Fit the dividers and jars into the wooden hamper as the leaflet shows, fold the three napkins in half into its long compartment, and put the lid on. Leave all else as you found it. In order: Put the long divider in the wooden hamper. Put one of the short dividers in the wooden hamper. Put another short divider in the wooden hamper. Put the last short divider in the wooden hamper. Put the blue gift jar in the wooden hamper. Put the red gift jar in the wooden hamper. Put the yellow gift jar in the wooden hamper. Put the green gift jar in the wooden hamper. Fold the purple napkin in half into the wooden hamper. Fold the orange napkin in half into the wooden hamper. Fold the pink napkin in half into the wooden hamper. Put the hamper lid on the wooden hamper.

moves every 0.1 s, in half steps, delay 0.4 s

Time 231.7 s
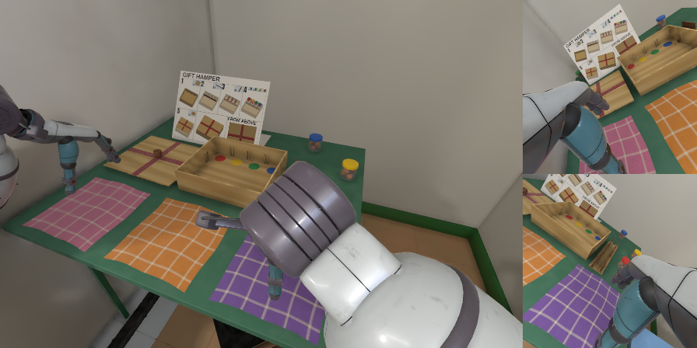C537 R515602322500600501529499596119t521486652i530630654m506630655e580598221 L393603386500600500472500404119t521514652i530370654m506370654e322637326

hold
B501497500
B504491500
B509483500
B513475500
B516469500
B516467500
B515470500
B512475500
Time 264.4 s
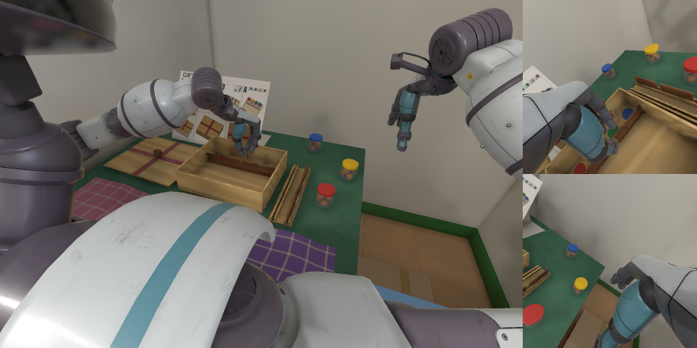C537 R592576396500600500529500596119t521486652i530630654m506630655e613569270 L493614434500600499429499430018t521461653i530423654m506423655e365598411

L533496454499538498500e524498505
L535496453499538498500e526496506
L535498453500538500500
L536498450500538500500
L538500449500538500500
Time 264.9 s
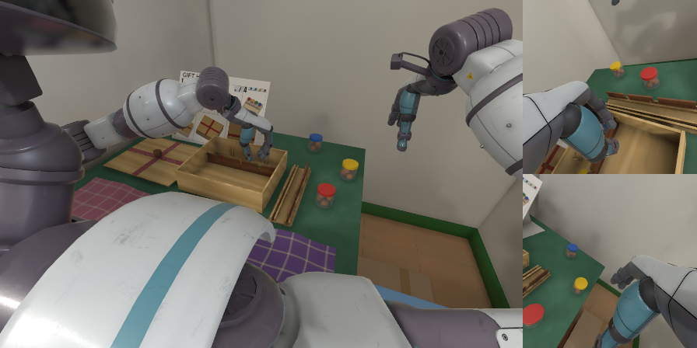C537 R592576396500600500529500596119t521486652i530630654m506630655e613569270 L501612422500600500410500457018t521461653i530423654m506423655e370599412

L539500451499538498500
L540502450499538498500
L542506449499538498500
L545510445500538500500
L548516443498538501500
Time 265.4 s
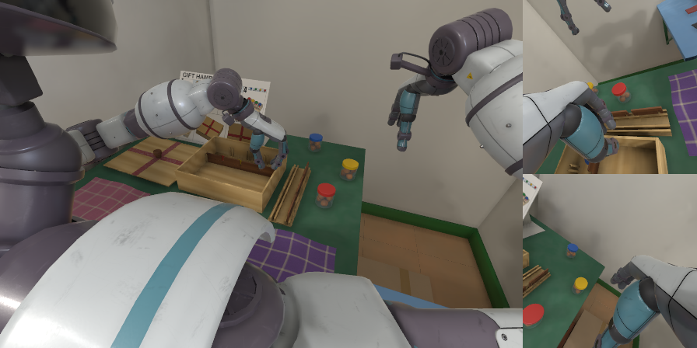C537 R592576396500600500529500596119t521486652i530630654m506630655e613570270 L511612409499600500401500489018t521461653i530423654m506423655e378598414

L549528445498538501500
L545542449499534498500e552518491
L530554467499522498500
L512558484
L501548497500502500500
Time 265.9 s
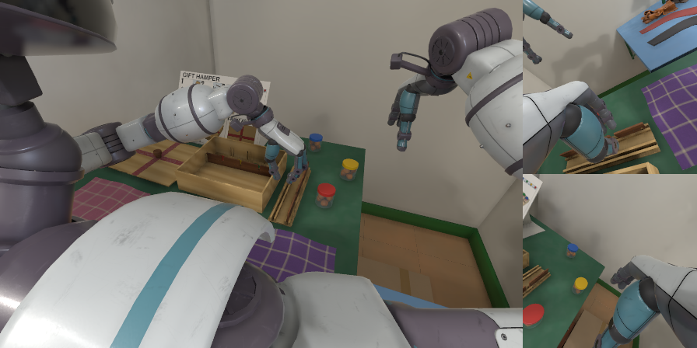C537 R592576396500600500529500596119t521486652i530630654m506630655e613570270 L521614397500600500402500519018t521461653i530423654m506423655e392600414

L500530500
L500514500
hold
L500500500
hold
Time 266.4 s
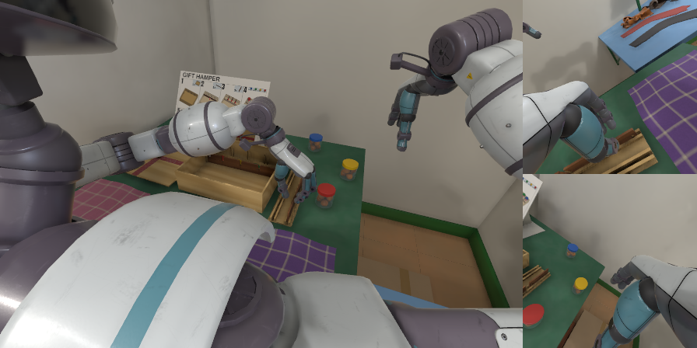C537 R592576396500600500529500596119t521486652i530630654m506630655e613570270 L528627390500600500406500535018t521461653i530423654m506423655e398606412

hold
L500504500
L500508500
L501516502
L501522502
L500526500
L500524500
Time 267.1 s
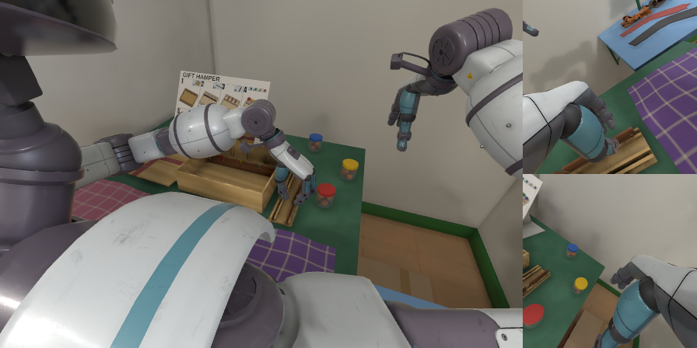C537 R592576396500600500529500596119t521486652i530630654m506630655e613569270 L528628390500600500406500535018t521461653i530423654m506423655e398607411

L500518500
L500510500
L500504500
hold
Lt500497500i500503500m500504500
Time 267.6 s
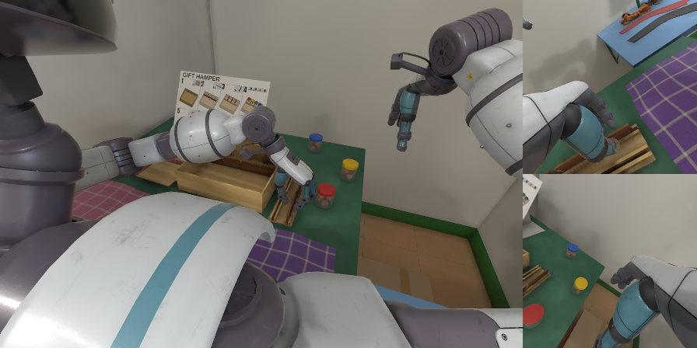C537 R592576396500600500529500596119t521486652i530630654m506630655e613570270 L528633390500600500406500535018t521461653i530423654m506423655e397610410

Lt500496500i500504500m500506500
Lt500496500i500504500m500506500
Lt500496500i500505500m500506499
Lt500496500i500505500m500506499
Lt500496500i500505500m500505500
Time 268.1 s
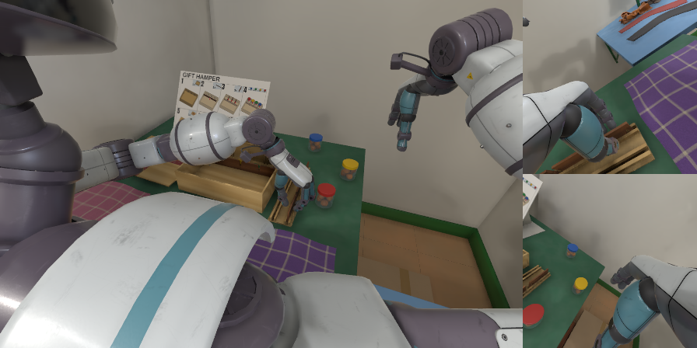C537 R592576396500600500529500596119t521486652i530630654m506630655e613570270 L528635390500600500406500535015t521460653i530425654m506425655e397611410

Lt500501500i500505500m500499500
Lt500496499i500503499m500501499
Lt501485495i499508496m500505497
Lt503475491i499513494m501508497
Lt503474490i499515493m501508496
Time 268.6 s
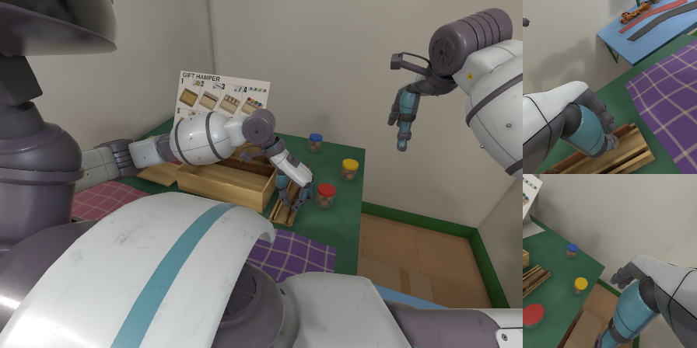C537 R592576396500600500529500596119t521486652i530630654m506630655e613570270 L528634390500600500406500535003t521455653i530432655m506433655e397611410

Li499516493m501509496
hold
hold
L498494501
L498484501
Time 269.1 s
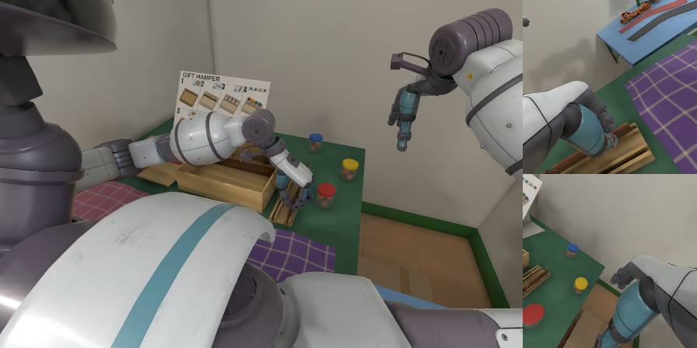C537 R592576396500600500529500596119t521486652i530630654m506630655e613570270 L528635390500600500406500535000t521453653i529433654m506433654e397611410

L498468501
L500454500
L500434500
L500420500e513454518
L493410508e506446519
L484414521e498450517
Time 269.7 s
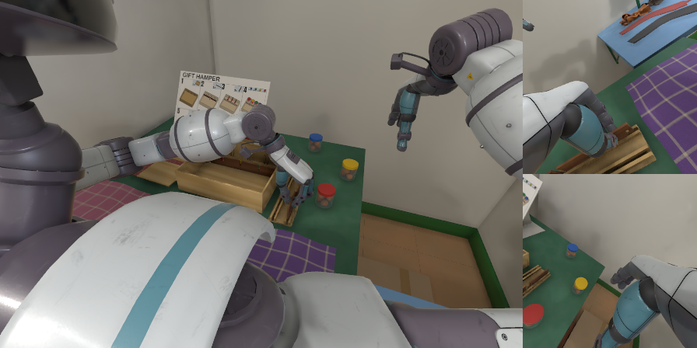C537 R592576396500600500529500596119t521486652i530630654m506630655e613570270 L528630391500600500406500535000t521453653i528433654m506433654e397610410

L465442547e470468512
L445476570
L434498583
L433500584
L434502583
